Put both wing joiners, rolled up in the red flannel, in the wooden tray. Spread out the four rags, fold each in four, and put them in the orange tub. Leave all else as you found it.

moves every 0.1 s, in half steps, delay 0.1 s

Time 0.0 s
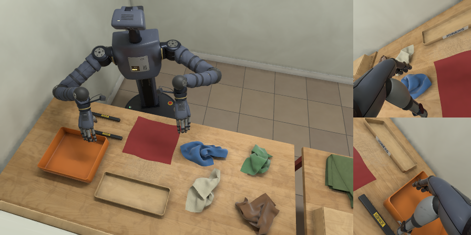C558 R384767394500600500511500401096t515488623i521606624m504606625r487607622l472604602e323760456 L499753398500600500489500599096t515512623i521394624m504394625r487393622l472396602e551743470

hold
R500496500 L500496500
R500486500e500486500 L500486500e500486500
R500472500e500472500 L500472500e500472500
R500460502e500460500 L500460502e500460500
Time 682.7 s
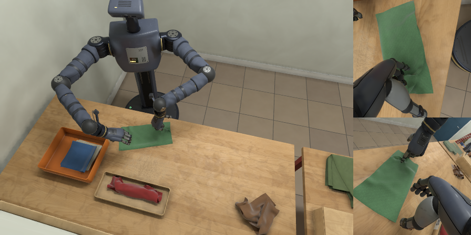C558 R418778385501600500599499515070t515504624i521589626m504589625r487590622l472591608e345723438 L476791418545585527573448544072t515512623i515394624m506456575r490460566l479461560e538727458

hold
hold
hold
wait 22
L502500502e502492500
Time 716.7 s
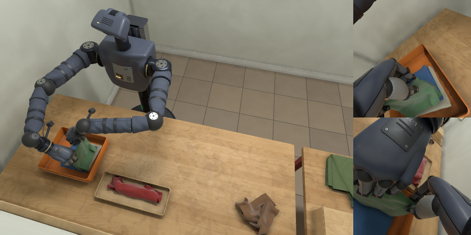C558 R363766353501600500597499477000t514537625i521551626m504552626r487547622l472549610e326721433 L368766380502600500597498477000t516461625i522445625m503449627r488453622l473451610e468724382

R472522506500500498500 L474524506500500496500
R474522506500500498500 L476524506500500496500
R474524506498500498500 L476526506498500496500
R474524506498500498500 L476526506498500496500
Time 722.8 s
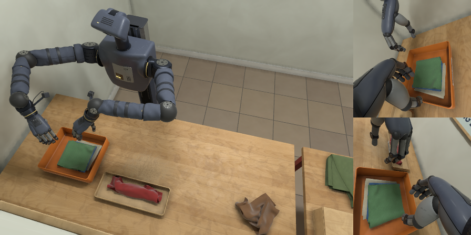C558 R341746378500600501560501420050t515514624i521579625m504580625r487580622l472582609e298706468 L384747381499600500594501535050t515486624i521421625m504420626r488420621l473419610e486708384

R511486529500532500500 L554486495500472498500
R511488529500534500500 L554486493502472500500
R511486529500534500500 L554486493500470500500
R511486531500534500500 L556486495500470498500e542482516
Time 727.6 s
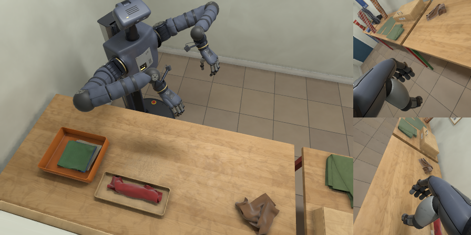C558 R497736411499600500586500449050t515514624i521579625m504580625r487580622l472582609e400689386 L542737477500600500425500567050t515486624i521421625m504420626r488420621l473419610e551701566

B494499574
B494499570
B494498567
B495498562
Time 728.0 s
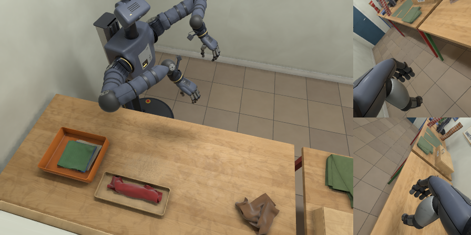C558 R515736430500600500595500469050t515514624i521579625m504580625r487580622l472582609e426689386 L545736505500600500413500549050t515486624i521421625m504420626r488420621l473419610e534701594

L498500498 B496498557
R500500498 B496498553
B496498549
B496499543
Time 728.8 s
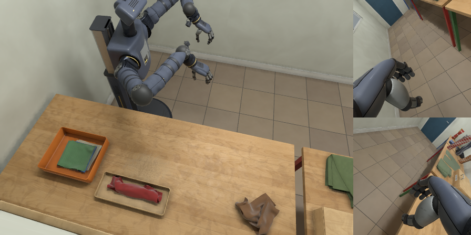C558 R531736460500600500600500496050t515514624i521579625m504580625r487580622l472582609e460689393 L540737539500600500403500523050t515486624i521421625m504420626r488420621l473419610e503701624

B499499515
R498498498 L498498498 B500499508
B502499503
B507499500
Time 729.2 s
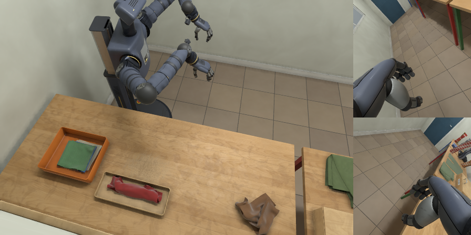C558 R533736464500600500600500499050t515514624i521579625m504580625r487580622l472582609e465690395 L538736544500600500402500521050t515486624i521421625m504420626r488420621l473419610e498701628

B514499499
R504502500 L504502500 B522499501
B530499503
B537499504
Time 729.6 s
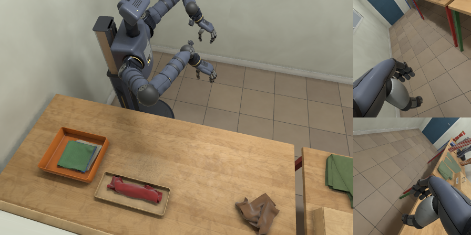C558 R538736460500600500600500497050t515514624i521579625m504580625r487580622l472582609e467690393 L546736539500600500403500523050t515486624i521421625m504420626r488420621l473419610e506701625

B544500504
B550500503
B555500501
B560501499
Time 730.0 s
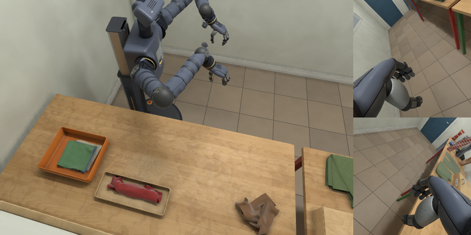C558 R557736455500600500600500495050t515514624i521579625m504580625r487580622l472582609e483690390 L566736534500600500403500525050t515486624i521421625m504420626r488420621l473419610e526701621

B564501498
B568501494
B570501492
B571501492
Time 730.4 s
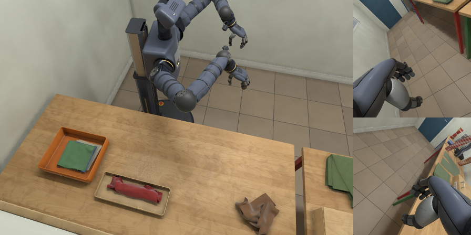C558 R583736447500600500600500492050t515514624i521579625m504580625r487580622l472582609e507690385 L594736527500600500404500527050t515486624i521421625m504420626r488420621l473419610e556701614

B572501490
B572501489
B571501488
B568501487
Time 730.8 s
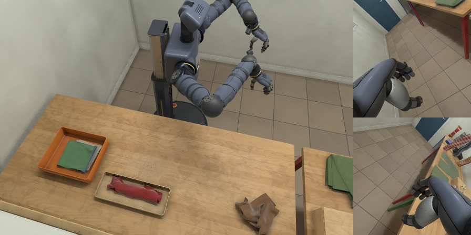C558 R612736438500600500599500489050t515514624i521579625m504580625r487580622l472582609e534690378 L626736517500600500405500530050t515486624i521421625m504420626r488420621l473419610e589701606

B565501487
B562501487
B557500487
B552500487
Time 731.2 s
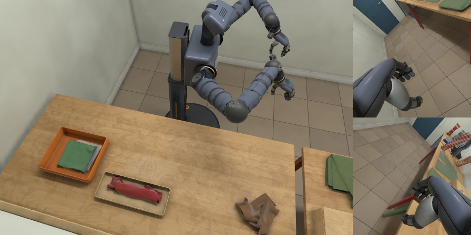C558 R637736429500600500599500486050t515514624i521579625m504580625r487580622l472582609e558690371 L653736508500600500406500533050t515486624i521421625m504420626r488420621l473419610e620701597

B546500490
B539501493
B532501494
L496498502 B525501494
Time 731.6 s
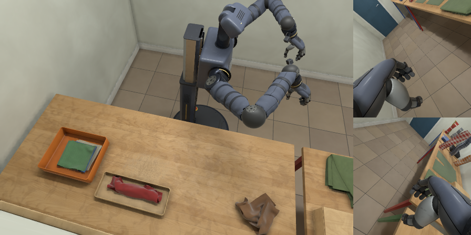C558 R654736422499600500599500484050t515514624i521579625m504580625r487580622l472582609e574690365 L672737500500600500406500535050t515486624i521421625m504420626r488420621l473419610e642701590

B517501494
B509501496
B503501497
B502501494
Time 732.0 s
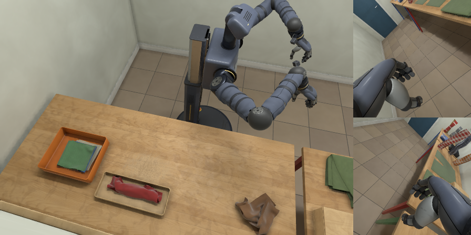C558 R659736418499600500598500482050t515514624i521579625m504580625r487580622l472582609e580690363 L678737496500600500407500537050t515486624i521421625m504420626r488420621l473419610e651701586

B503501487
B506501477
R502502496 B508500468
L502500496 B510500459
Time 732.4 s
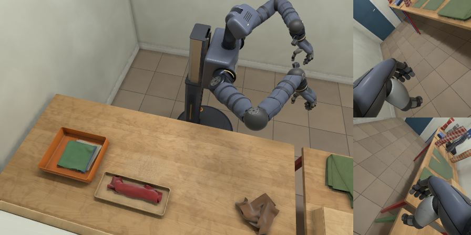C558 R656736413500600500597500478050t515514624i521579625m504580625r487580622l472582609e576690361 L679736490500600500409500541050t515486624i521421625m504420626r488420621l473419610e656701582

B511500451
L498500498 B513500445
B515500438
R500500498 B517500432
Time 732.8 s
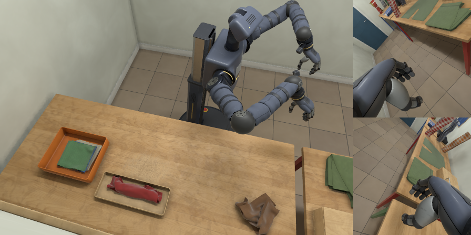C558 R649736398500600500593500464050t515514624i521579625m504580625r487580622l472582609e562690358 L682736470500600500416500554050t515486624i521421625m504420626r488420621l473419610e672701566

B518499425
B519499420
R498500498 L498498496 B519499416
L498498498 B520499414
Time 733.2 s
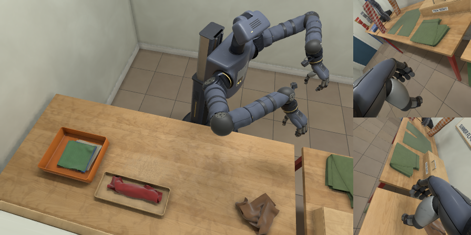C558 R634736377500600500584500445050t515514624i521579625m504580625r487580622l472582609e542690356 L682737440500600500429500570050t515486624i521421625m504420626r488420621l473419610e691701537

B521498412
B521498411
B521498411
R498500500500502500500 B521498413
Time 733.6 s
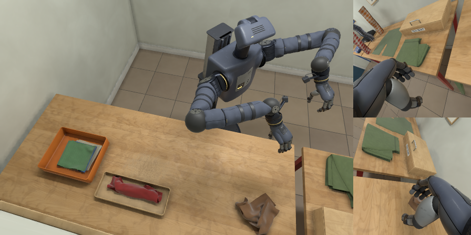C558 R611736357500600500567500426050t515514624i521579625m504580625r487580622l472582609e517690361 L673737407500600500449500586050t515486624i521421625m504420626r488420621l473419610e706700499

B521498414
R498500502500500500500 B520498417
B519498421
R500498500 B518498426
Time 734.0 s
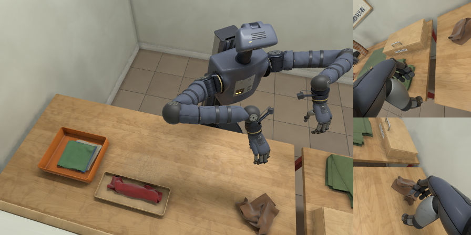C558 R584736345500600500547500412050t515514624i521579625m504580625r487580622l472582609e494690371 L657737377500600500471500596050t515486624i521421625m504420626r488420621l473419610e711700458

B517499431
B516499437
B514499444
R502500502 B512499451
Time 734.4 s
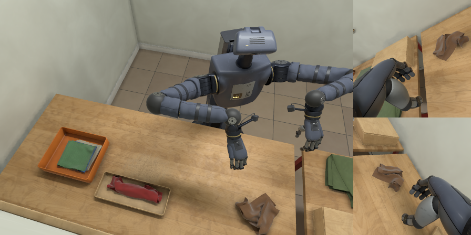C558 R561736339500600500529500404050t515514624i521579625m504580625r487580622l472582609e477690383 L639736357500600500491500600050t515486624i521421625m504420626r488420621l473419610e708700424

B510499459
L502500504 B508499466
B506499475
B505499484
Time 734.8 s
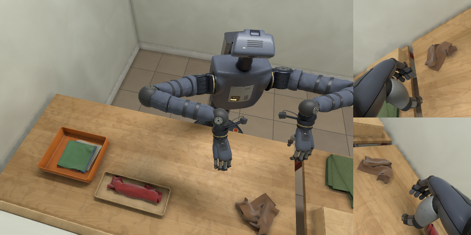C558 R547736338500600500517500401050t515514624i521579625m504580625r487580622l472582609e468690392 L626737347500600500503500600050t515486624i521421625m504420626r488420621l473419610e702701404

R504498500 L502498502 B503499492
hold
R502500502
hold
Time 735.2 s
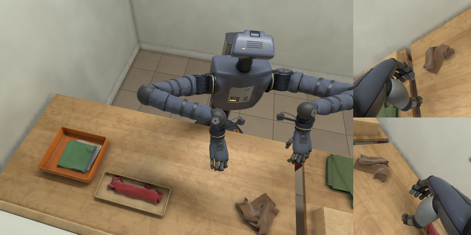C558 R544736338500600500515500401050t515514624i521579625m504580625r487580622l472582609e466690395 L624736345500600500505500600050t515486624i521421625m504420626r488420621l473419610e700701398

L500500500
hold
hold
hold
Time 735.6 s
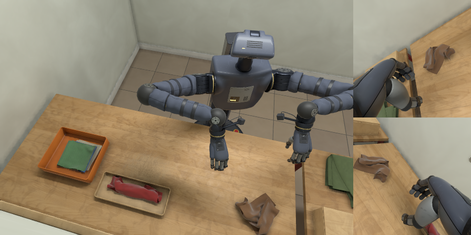C558 R544736338500600500515500401050t515514624i521579625m504580625r487580622l472582609e466690394 L624736345500600500505500600050t515486624i521421625m504420626r488420621l473419610e701701399

hold
R514506495496500500500t500506500i500495500m500495500r500495500l500494500 L508502499500500504500t500495500i500505500m500505500r500505500l500503500 B500500500
R527514490494498499500i500490500m500490500 L516506497501498510500
R541522486492498499500i500495500m500495500r500495500l500494500 L524512496499498516500t500498500i500501500m500501500l500504500
R551526483488498497500t500504500i500496500m500495500r500495500l500495500 L528514496500498518500t501494499i500502500m500501499
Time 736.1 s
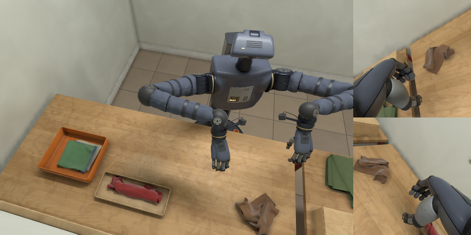C558 R547738337500600498515498401041t515518624i521574625m504575625r487576622l472577609e468689392 L625737345497600500504500600043t515482624i521424625m504424626r488424621l473421610e702702400

R555528481486496497500t500503500i500497500r500495500 L530514495500498520500t500501500i501500500m500501500
R554528479486496497500t500504500i500497500 L530514495502498520500t500496500i500503500m500503500
R554530479486498497500t500502500i500499500e545496462 L532514495502498522500t500501500i500501500m500501500
R556530479486498497500t500506499i500497500m500498500e547498462 L532514495500498522500
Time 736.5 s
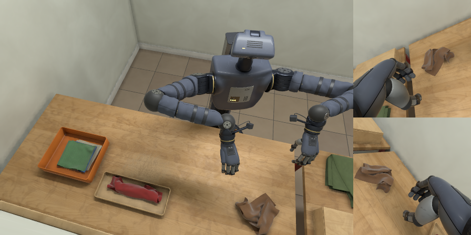C558 R558743332502599489517489402032t515522624i521569625m504570625r488570622l472572609e475689385 L631740344482598500503500600040t515480624i521425625m504425625r488425621l473423610e709709408

R556530479486496497500t500501500i500499500m501500500e547506462 L534516495500498522500
R556528479486496497500t500506499i500497500m500498500e549510462 L532516495500498520500
R556528479486496497500t500499500i500502500m500501500e551514461 L530514493500498520500
R554530477486498495500i500502500e551516463 L530516493500498522500
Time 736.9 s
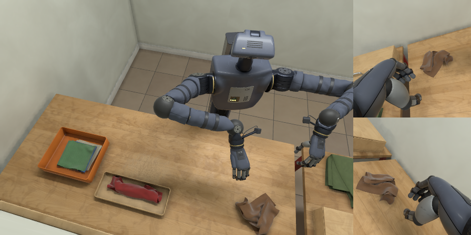C558 R571750327504598479519478404027t515526624i521568625m504569625r488570622l472572609e486690376 L637743342467594500501500600039t515480624i521426625m504426625r488425621l473423610e715716418

R554532479486498495500m500501500 L532518493500498522500
R554534479484496497500 L532518495500498520500
R552536479484496495500 L532518493500498520500
R548538480482498496500 L529520491500498522500
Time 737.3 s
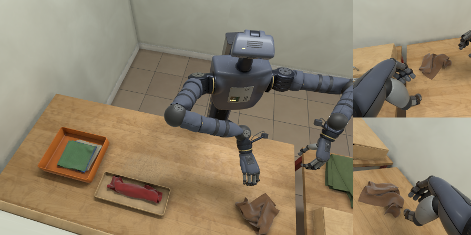C558 R583757322507595468521468408029t515525624i521569625m504570625r488570622l472572609e497694368 L643747341452588500500500600040t515481624i521426625m504426625r488425621l473423610e718720427

R546542480482498496500 L527524492500498522500
R546546480479496494500e550542474 L527524492500498520500
R544548478479496494500 L529524491500498520500
R542546480479498494500 L527524492500498522500
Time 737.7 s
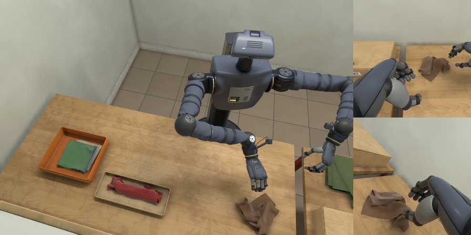C558 R593765317511589456521455413030t515525624i521569625m504570625r488570622l472572609e508703362 L649751339439579499498500600040t515481624i521426625m504426625r488425621l473423610e719724433

R542546480479498494500 L529524491500496522500
R542548480480498496500e533584483 L527524492500498520500
R538550479482498496500e523600488 L527524492500498520500
R534554477486498495500e524588494 L527524490500498520500e501506506
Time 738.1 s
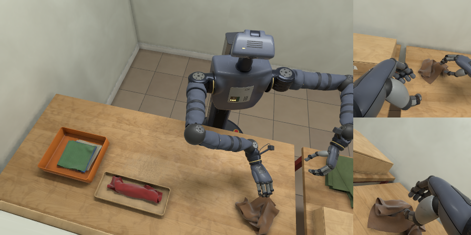C558 R603775312515581443521441422030t515525624i521569625m504570625r488570622l472572609e517717358 L655756337427569498497500600040t515481624i521426625m504426625r488425621l473423610e720725437

R524550476488498497500 L525522492500498520500
R518544480492498499500 L523518492499498516500
R511534485 L518516494499498512500
R503526490e504528502 L512510497499498508500
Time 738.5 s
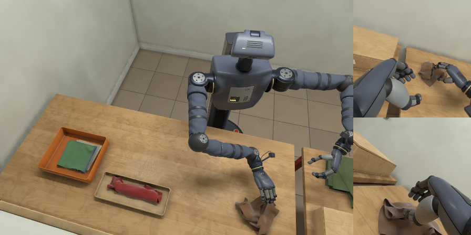C558 R609786307517576437521435427030t515525624i521569625m504570625r488570622l472572609e522731357 L660760335418558496495500600040t515481624i521426625m504426625r488425621l473423610e720727438

R499514494e498520502
L502500500500500502500
hold
hold
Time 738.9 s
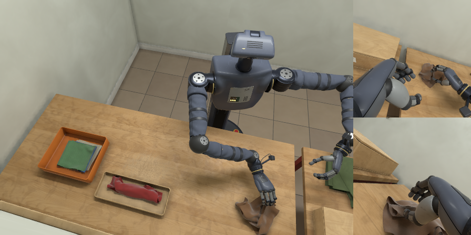C558 R610789306518575437521434428030t515525624i521569625m504570625r488570622l472572609e523735358 L662761335416554495494500600040t515481624i521426625m504426625r488425621l473423610e720727438

hold
R498502498 L498500500
R498502498500498500500
R498502496500496500500
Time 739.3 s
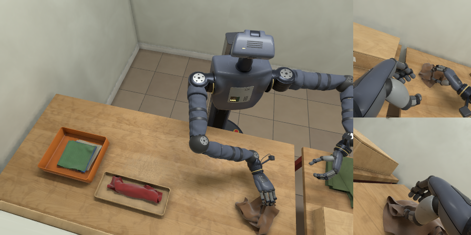C558 R610789306518575437521434428030t515525624i521569625m504570625r488570622l472572609e523735358 L662762335416554495495500600040t515481624i521426625m504426625r488425621l473423610e720727438

R498502496500494498500
R498502496500494498500
R498504496500494500500
R498502496500494500500
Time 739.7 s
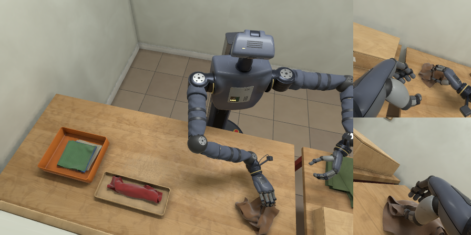C558 R610790305521575438523434428030t515525624i521569625m504570625r488570622l472572609e521736358 L662762335416554495495500600040t515481624i521426625m504426625r488425621l473423610e720727438

R498502496500494500500
R500502496500494500500
R497502494500494500500e486512503
R498502496500494500500e484516503
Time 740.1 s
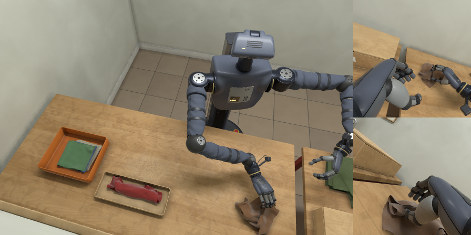C558 R609791304523575438527434430030t515525624i521569625m504570625r488570622l472572609e519735358 L662762335416554495495500600040t515481624i521426625m504426625r488425621l473423610e720727438

R498504496500494500500e486514503
R500502496500494500500
R499500494498494500500
R502502496500494500500
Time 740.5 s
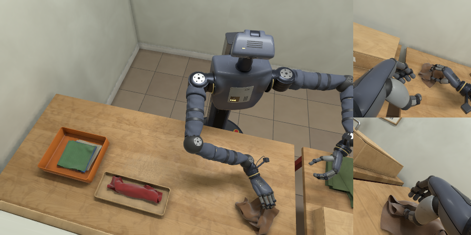C558 R609791303526575440530434431030t515525624i521569625m504570625r488570622l472572609e516738358 L662762335416554495495500600040t515481624i521426625m504426625r488425621l473423610e720727438

R502502496500494498500
R500500496500494498500
R500500496500494500500
R499500494500494500500
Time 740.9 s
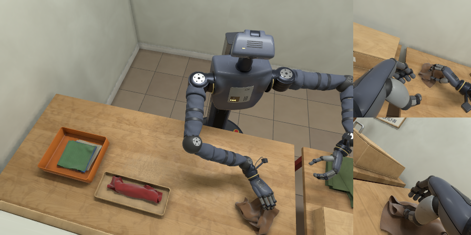C558 R610792302529575441533434432030t515525624i521569625m504570625r488570622l472572609e515738359 L662762335416554495495500600040t515481624i521426625m504426625r488425621l473423610e720727438

R501500494500494500500
R503500492500494500500
R505500490
R505500490500498500500
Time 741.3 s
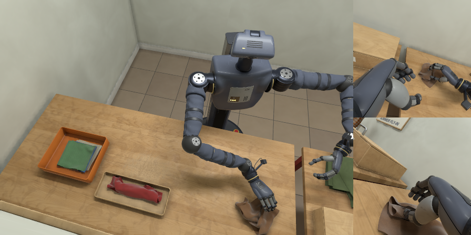C558 R610792300532575442536434434030t515525624i521569625m504570625r488570622l472572609e514738359 L662762335416554495495500600040t515481624i521426625m504426625r488425621l473423610e720727438

R505500490
R503498492
R503498494
hold
